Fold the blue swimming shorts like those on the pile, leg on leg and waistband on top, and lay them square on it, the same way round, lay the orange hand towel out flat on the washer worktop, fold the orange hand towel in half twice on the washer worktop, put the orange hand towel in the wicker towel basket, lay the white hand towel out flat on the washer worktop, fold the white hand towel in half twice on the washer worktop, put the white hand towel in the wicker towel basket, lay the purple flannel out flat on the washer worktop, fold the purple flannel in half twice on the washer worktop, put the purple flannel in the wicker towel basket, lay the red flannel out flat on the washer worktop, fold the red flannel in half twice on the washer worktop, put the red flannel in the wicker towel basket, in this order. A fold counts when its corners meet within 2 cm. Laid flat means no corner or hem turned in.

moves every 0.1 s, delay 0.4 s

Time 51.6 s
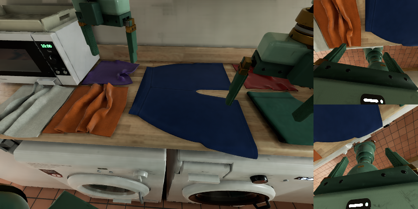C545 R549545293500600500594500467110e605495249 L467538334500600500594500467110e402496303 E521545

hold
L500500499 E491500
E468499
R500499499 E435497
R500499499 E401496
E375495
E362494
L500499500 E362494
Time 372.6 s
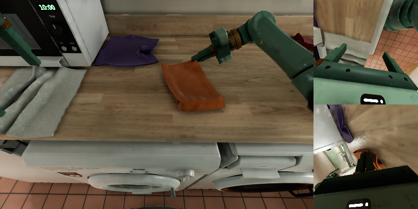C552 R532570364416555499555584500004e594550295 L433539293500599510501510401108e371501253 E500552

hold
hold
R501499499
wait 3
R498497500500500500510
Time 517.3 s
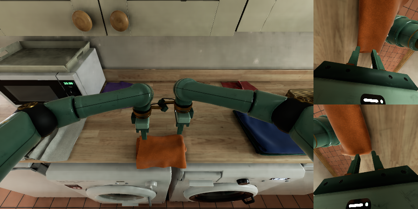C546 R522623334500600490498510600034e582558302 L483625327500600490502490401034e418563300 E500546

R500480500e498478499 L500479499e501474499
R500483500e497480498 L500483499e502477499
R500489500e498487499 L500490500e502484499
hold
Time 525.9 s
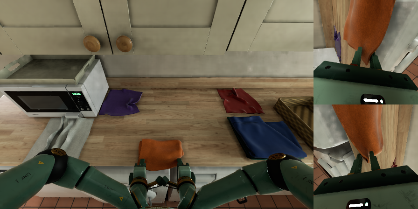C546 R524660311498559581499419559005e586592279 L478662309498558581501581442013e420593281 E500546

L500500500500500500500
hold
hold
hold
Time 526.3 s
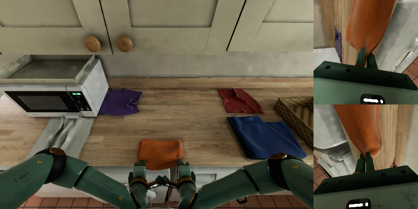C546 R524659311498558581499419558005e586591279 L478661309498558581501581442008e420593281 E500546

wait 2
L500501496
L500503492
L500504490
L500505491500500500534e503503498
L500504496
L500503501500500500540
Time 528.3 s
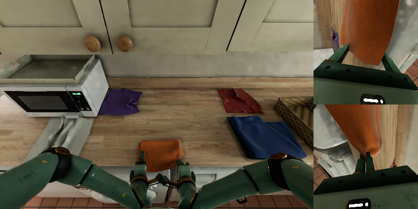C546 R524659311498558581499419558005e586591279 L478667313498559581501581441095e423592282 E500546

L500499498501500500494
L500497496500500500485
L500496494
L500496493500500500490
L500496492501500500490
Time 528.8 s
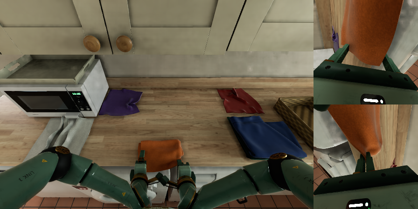C546 R524659311498559581499419558005e586591279 L478667314498558581501581442088e423592282 E500546

L500496492501500500490e499500499
L500497492500500500490
L500497492500500500490
L500496492500500500472
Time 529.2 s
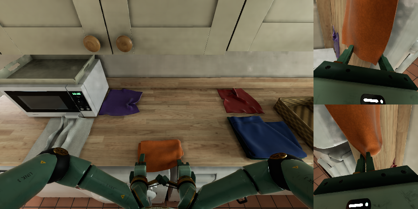C546 R524659311498559581499419558005e586591279 L479665311498558581501581442070e422593281 E500546

L500495493500500500490
L500496494500500500490
L500498496500500500474
L500500497
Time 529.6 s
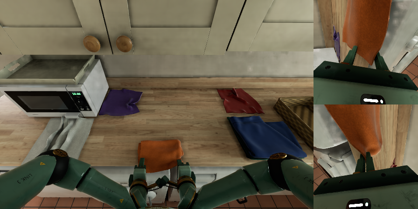C546 R524659311498559581499419559005e586591279 L479664308498558581501581442036e421593281 E500546

L500501497
hold
hold
hold
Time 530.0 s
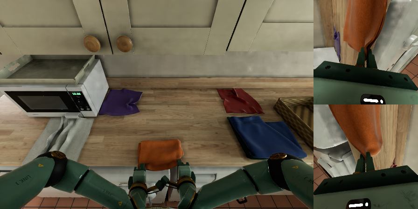C546 R524659311498559581499419559005e586591279 L479663305498558581501581442007e420594279 E500546

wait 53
R500492502 L500491504
R500483505499500499500 L500481509499500500500
R501476508497500499500 L499472513497500500500e490484514
R501471510497500500500 L499467515497500500500e488481516
R501468511497500500500 L500464516497500500500e488481514
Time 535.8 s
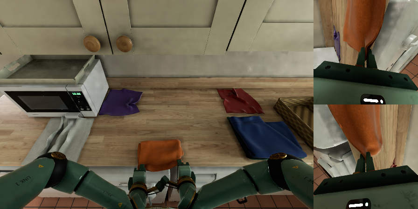C546 R524659311498559581499419559005e586591280 L479663305498558581501581442007e420594280 E500546

R500468511497500500500 L499464516497500500500e488481513
R500467512496501500500e507482511 L499464515496500500500e489480513
R500465513495501500500e507480512 L499464515495500500500e490480512
R500465513494500500500e507480511 L500464515495500500500e491479511
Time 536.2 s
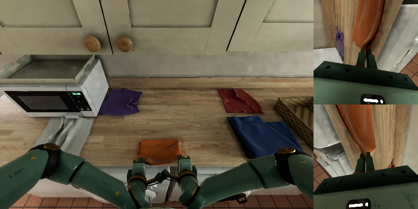C546 R525648314498562579498421562005e591585283 L478650311498561579501579439007e415587285 E500546

R500465513495500500500e506480510 L500464514495500500500e493479511
R500464512495500500500e505479511 L500463513495500500500e494479511
R500463512494500500500e504478511 L500463512495500500500e495478510
R500463511494501499500e503478511 L499463512495500500500e496477510
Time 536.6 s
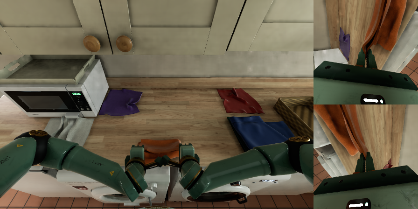C546 R524633319498567575499425567005e594577288 L478635317498567575501575433007e410578291 E500546

R500463510494501500500e502476511 L499463511494499500500
R500463509493500500500 L500463510493500500500
R500463509492500500500 L501463509493500500500
R500462509492500500500 L500463508492500500500
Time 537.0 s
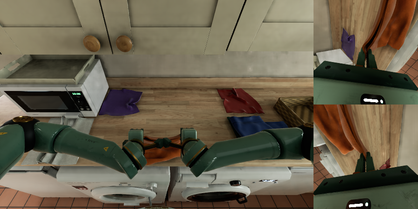C546 R524619324498571570498430571005e596570291 L478621322499572570501570429007e408571294 E500546

R500463508492500500500 L500463508492500500500
R500467506493501500500 L500466507493500500500
R500471505494501500500 L500471505495500500500
R500478503496500500500 L500478503496500500500
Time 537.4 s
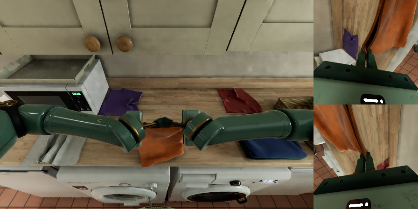C546 R524602328498579562498438579005e597556297 L478603327499579562502562421007e406557299 E500546

R500484502497500500500 L500485502497499500500
R500492501 L500492500
R500497500499500500500
hold
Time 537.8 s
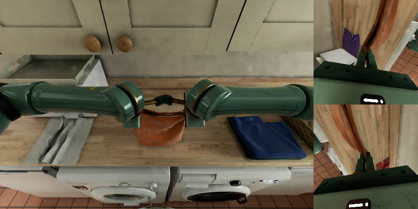C546 R524588331499584554498446584005e596546299 L478590330499584554502554416007e406546301 E500546

L500500500
hold
hold
hold
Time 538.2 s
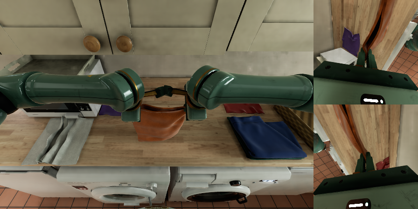C546 R524585331499585552498448585005e596544299 L478587330499585552502552415007e406545302 E500546

hold
hold
hold
hold
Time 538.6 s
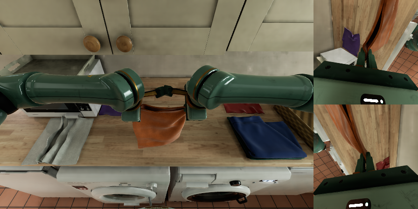C546 R524585331499585552498448585005e596544299 L478587330499585552502552415007e406545302 E500546

hold
hold
hold
hold
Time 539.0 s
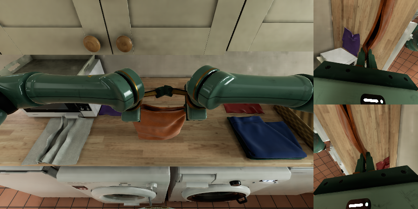C546 R525585331499585552498448585005e596544299 L478587330499585552502552415007e406545302 E500546

hold
hold
hold
hold
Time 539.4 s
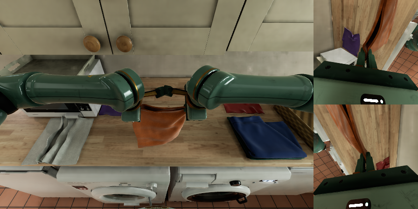C546 R525585331499585552498448585005e596544299 L478587330499585552502552415007e406545302 E500546

hold
hold
hold
hold
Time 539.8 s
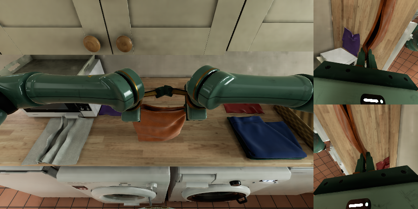C546 R525585331499585552498448585005e596544299 L478587330499585552502552415007e406545302 E500546

hold
hold
hold
hold
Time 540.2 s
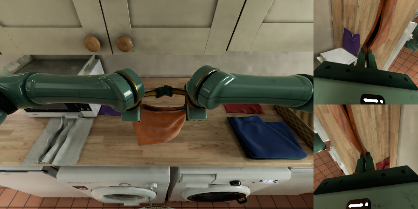C546 R525585331499585552498448585005e596544299 L478587330499585552502552415007e406545302 E500546

hold
hold
hold
hold
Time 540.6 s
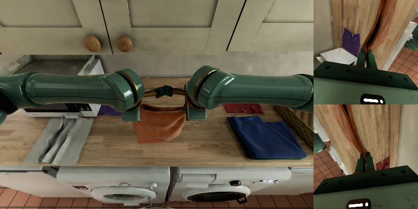C546 R525585331499585552498448585005e596544299 L478587330499585552502552415007e406545302 E500546

hold
hold
hold
hold
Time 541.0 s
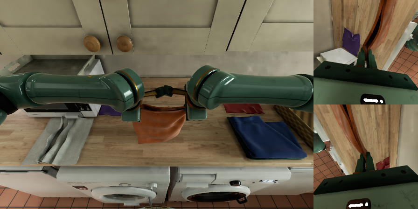C546 R525585331499585552498448585005e596544299 L478587330499585552502552415007e406545302 E500546

hold
hold
hold
hold
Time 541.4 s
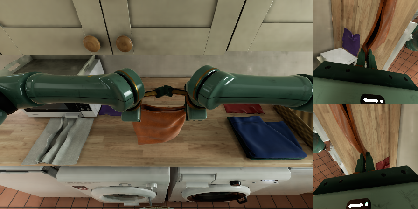C546 R525585331499585552498448585005e596544299 L478587330499585552502552415007e406545302 E500546

R500500493497500500500 L500500493498500500500
R500501485495500500500 L500501485495500500500
R501502479494500500500 L500502479493500500500
R501504476492500500500 L500503477492500500500
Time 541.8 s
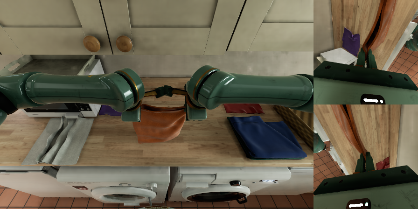C546 R525585331499585552498448585005e596544299 L478587330499585552502552415007e406545302 E500546

R501506477491500500500 L500505477492501500500
R500508480491500500500 L500508479492500500500
R500513481491500500500 L500513481491500501500
R500518483492500499500 L500517484492500500500e501512499
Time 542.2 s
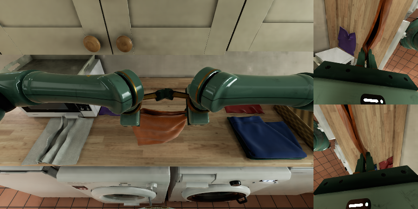C546 R525587324499589545498455589005e597542299 L478588323499589545503545411007e406542302 E500546

R500519490494500499500 L500518490494500500500e499517498
R500516498496500500500 L500516498496500500500
R500514509499500500500 L500514509499500500500
R500512517502500500500 L500512518502500500500
